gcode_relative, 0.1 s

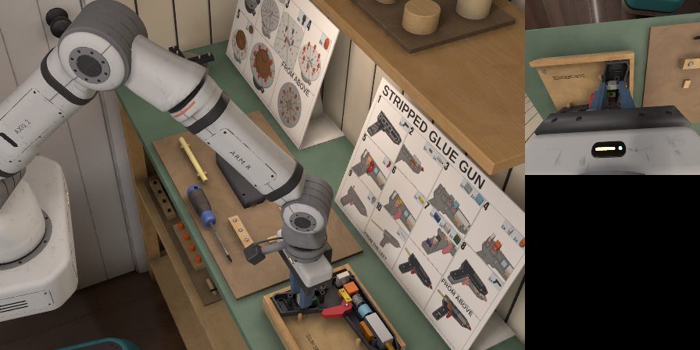R 548 -271 66, 0 0 -100, -17 99 0, 23. Base. Camera 290 -936 1035, 20 69 -69, 96 -27 0

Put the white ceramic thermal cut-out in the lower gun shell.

G91 G1 X0.0 Y0.0 Z0.0 A0.0 B0.0 C0.0 S0.0
